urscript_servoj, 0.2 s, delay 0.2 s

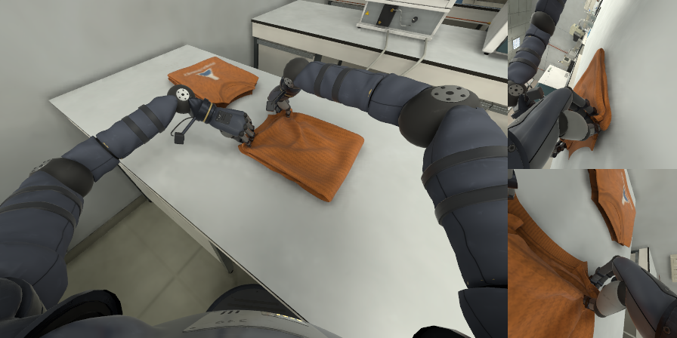R joints 94 9 -106 54 79 -49 -2, 737 -50 20, 21 -37 -90, 69 71 -13, 13, tips 13 29 124, 21 57 126, 4 58 125, -13 50 122, -27 60 109. L joints 61 38 -60 84 115 -63 -87, 570 71 22, 28 -40 -87, 36 89 -29, 2, tips 13 -36 126, 21 -56 127, 3 -50 126, -13 -47 122, -27 -49 110. Torso joints 652. Base. Head 5 52. Camera 124 7 456, 61 5 -79, 9 -100 0
servoj([1.6335, 0.1529, -1.8537, 0.9366, 1.3733, -0.8609, -0.0291]) # right
rq_move(220) # right
set_thumb([0.013, 0.029, 0.124]) # right
set_index([0.021, 0.057, 0.126]) # right
set_middle([0.004, 0.058, 0.125]) # right
set_ring([-0.013, 0.050, 0.122]) # right
set_little([-0.027, 0.060, 0.109]) # right
servoj([1.0711, 0.6612, -1.0460, 1.4631, 1.9984, -1.0968, -1.5210]) # left
rq_move(250) # left
set_thumb([0.013, -0.036, 0.126]) # left
set_index([0.021, -0.056, 0.127]) # left
set_middle([0.003, -0.050, 0.126]) # left
set_ring([-0.013, -0.047, 0.122]) # left
set_little([-0.027, -0.049, 0.110]) # left
set_torso([0.652])
set_base([0.000, 0.000, 0.0000])
set_head([0.0890, 0.9075])

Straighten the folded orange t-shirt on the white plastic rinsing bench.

servoj([1.6338, 0.1680, -1.8570, 0.9568, 1.3673, -0.8604, -0.0210]) # right
rq_move(255) # right
set_thumb([0.015, 0.038, 0.125]) # right
set_index([0.021, 0.047, 0.125]) # right
set_middle([0.004, 0.049, 0.126]) # right
set_ring([-0.013, 0.048, 0.121]) # right
set_little([-0.028, 0.052, 0.109]) # right
servoj([1.0699, 0.6544, -1.0482, 1.4522, 1.9963, -1.0980, -1.5265]) # left
rq_move(255) # left
set_thumb([0.019, -0.078, 0.104]) # left
set_index([0.019, -0.032, 0.116]) # left
set_middle([0.005, -0.039, 0.120]) # left
set_ring([-0.013, -0.048, 0.122]) # left
set_little([-0.027, -0.050, 0.109]) # left
set_head([0.0867, 0.9073])
